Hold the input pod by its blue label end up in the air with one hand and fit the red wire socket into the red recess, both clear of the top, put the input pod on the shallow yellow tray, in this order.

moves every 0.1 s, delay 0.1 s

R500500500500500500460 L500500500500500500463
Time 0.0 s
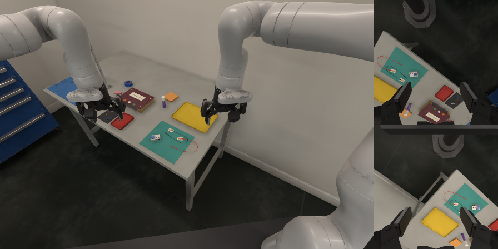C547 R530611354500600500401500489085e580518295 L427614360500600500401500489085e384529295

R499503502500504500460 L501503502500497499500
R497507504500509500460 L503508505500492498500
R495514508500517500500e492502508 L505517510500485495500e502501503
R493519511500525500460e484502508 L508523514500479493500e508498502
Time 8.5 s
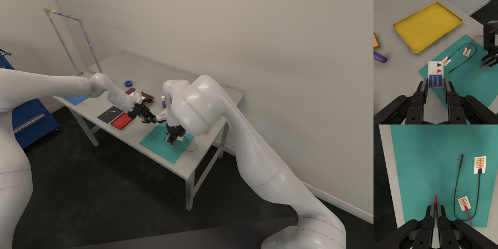C547 R482675382486599496559512580003e508558318 L457665411559579517528500404029e388561333

R497484519483525523500 L518500495
R497484519481524522500 L516499496
R497486519480522521500 L512499497
R496487518481518518500 L508501497
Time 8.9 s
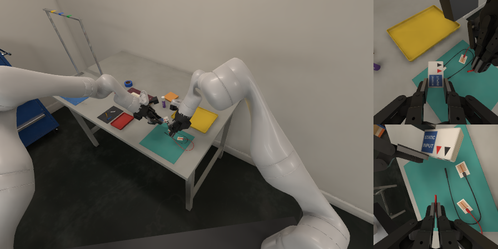C547 R481669390451586485574550546003e525558335 L465664409558579518529500404029e392559333

R497492518487511512500 L503500499
R495496516493505506500
R496499511
R498500507500501501500
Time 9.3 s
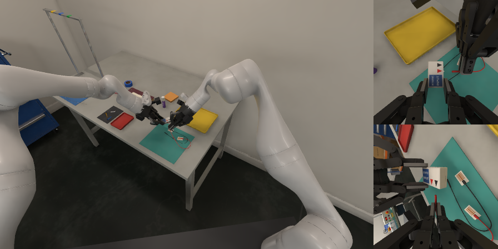C547 R479665397433572480569570520003e534565347 L467665408558579518529500404029e393559333

hold
hold
hold
hold
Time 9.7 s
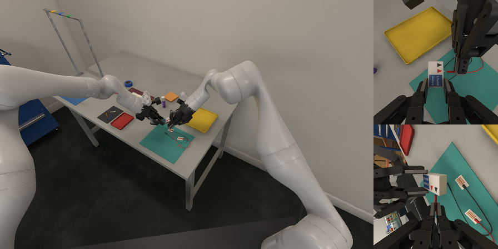C547 R479665399432571480568571520003e535566348 L467665408558579518528500404029e393559333

R500499503
R499499506e498505502
R499500506e498506503
R498501504e499505503
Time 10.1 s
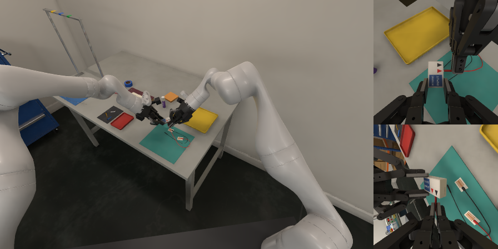C547 R479664401433571480568570520003e535567349 L467665408558579518529500404029e393559333

R499500503
hold
hold
hold
R499500503
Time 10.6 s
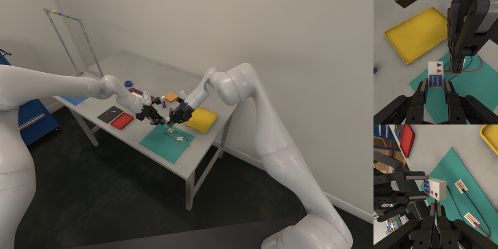C547 R478665401432571480568570520003e534569349 L467665408558579518529500404029e393559333

R498500506 L500500500
R498500507
R499500508
R499500510
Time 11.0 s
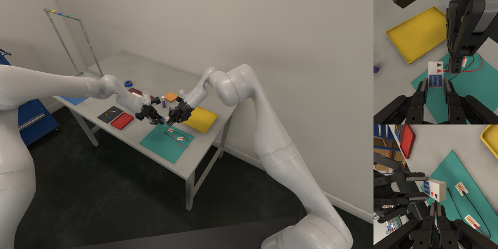C547 R477665403433571479568570520003e534570350 L466664409558579519530501404029e393559333

R499500511
R499500511
R499500511
hold
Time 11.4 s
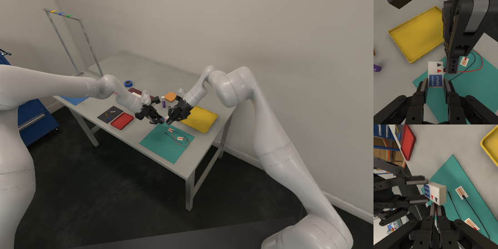C547 R476664405433571478568571520003e535573352 L465664410557579520531502405029e393559333

hold
hold
R503501501
R505500496
R505500493
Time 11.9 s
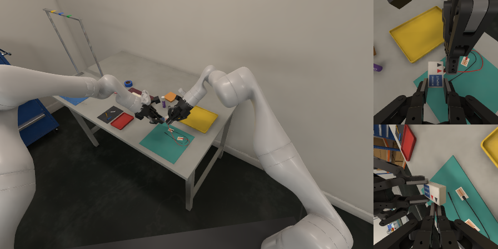C547 R476664405432571479568571520003e535573352 L466664410558579520530501405029e393559333

R504500491
R502500493
hold
hold
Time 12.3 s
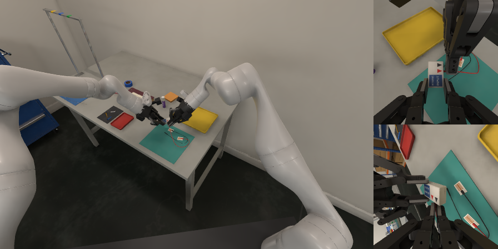C547 R478665403432571481568570520003e535568350 L467665407559579517528500404029e393559333

R499500498499499500510
hold
R500500498
hold
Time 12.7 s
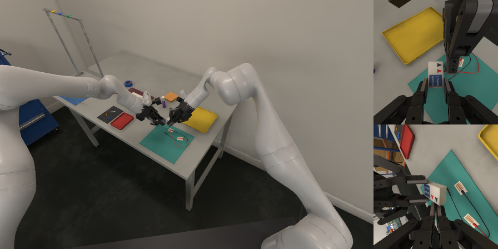C547 R478665402433571480568570520004e535569350 L467665407559579517528500404029e393559333

hold
hold
hold
hold
R505496499
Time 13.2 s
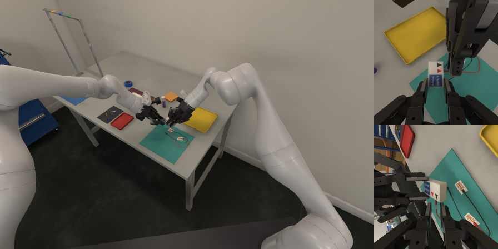C547 R478664402432571480568570520016e535569350 L467665408558579517528500404029e393559333

R511491497
R520483490501501498500
R526481478502500494500e499467475
R528479466503499490500e494458462
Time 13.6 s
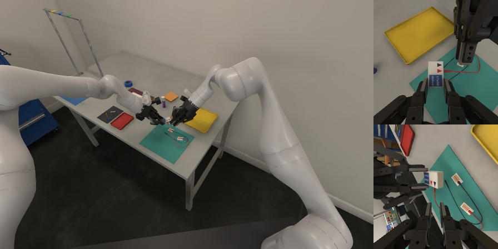C547 R485659399434573481570569520016e537564347 L467665408559579517528500404029e393559333

R530481458504500487500e493455453 L501500500
R531481455504500486500e495455447 L506500503499499501500
R531482455504499485500e498459446 L512501507499496502500
R529484458503499486500e500466449 L523502513498493503500
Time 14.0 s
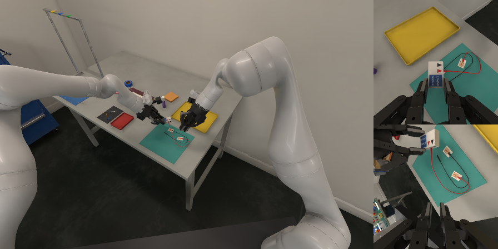C547 R498651380448584486581554523016e535544328 L468665409558580518530499405029e394559333

R525486463503499488500 L532502519498491504500
R518490474502500491500 L539502522498489505500
R510493484501500494500 L541504523498487505500
R505498492 L542504525499487505500
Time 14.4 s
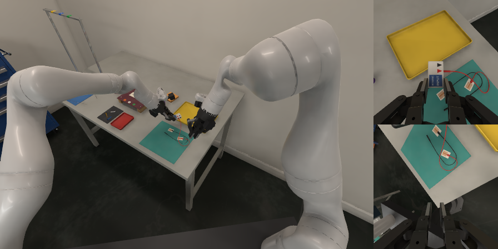C547 R508645367461592490588540525016e537531309 L483666417550584522544498410029e411561336

L540506523499488505500
L532513518500490504500
L522522513501493503500
L510526507501496501500
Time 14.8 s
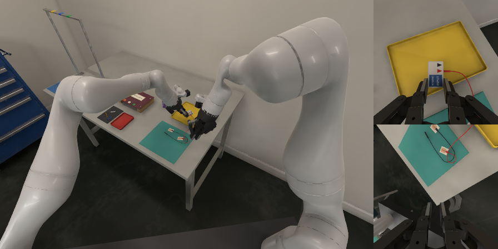C547 R508645365463592490589539525016e537530307 L499670426541587528558499418029e434567338

L503523502
L499515500
L500510500
L500504500
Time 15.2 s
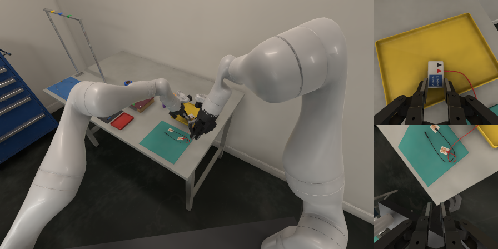C547 R508645365463592490589539525016e537530307 L500679427540587529559500420029e438573340

R500500500
hold
hold
L500500500500500500516
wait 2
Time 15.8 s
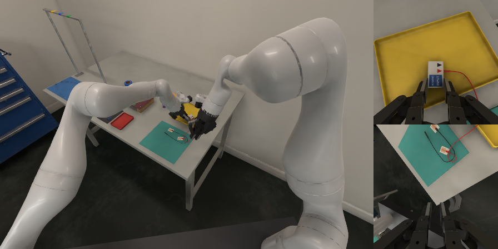C547 R508645365463592489589539525016e537530307 L500679427540587530560500420029e438574341

hold
hold
hold
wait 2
L499494499
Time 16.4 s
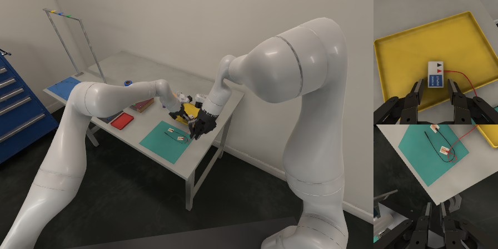C547 R508645365463592490589539525016e537530307 L500680427540587530560500420045e438574341

L497487498
L494474497500500500500
L492466495
L492460495
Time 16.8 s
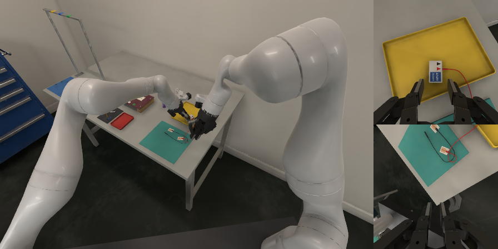C547 R508645365463592490589539525016e537530307 L498672426540587529559500420045e437569339

L493462494
L494473495
L496484497e501491494
L498494499
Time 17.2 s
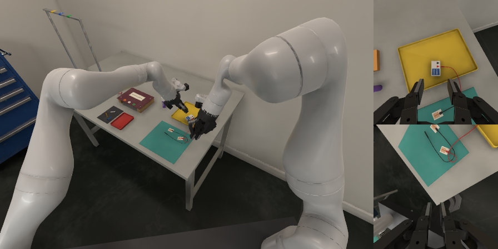C547 R508645365463592489589539525016e537530307 L495657424540587530560500420045e434560333

hold
hold
hold
hold
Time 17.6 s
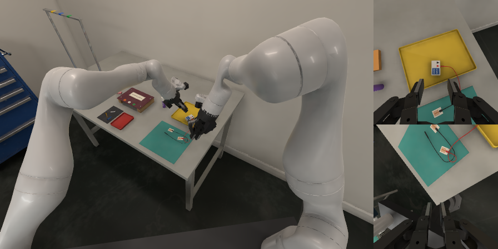C547 R508645365463592489589539525016e537530307 L495656423540587529559500420045e435559332

hold
hold
hold
hold
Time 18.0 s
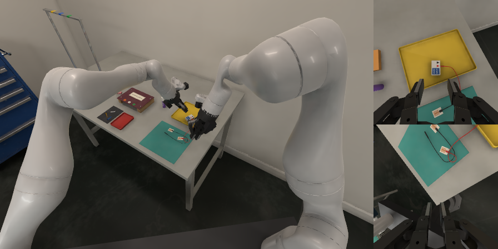C547 R508645365463592490589539525016e537530307 L495656424540587529559500420045e435559333

hold
hold
hold
hold
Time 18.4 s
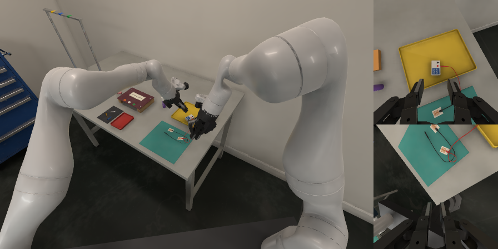C547 R508645365463592490589539525016e537530307 L495656424540587529559500420045e435559333

done
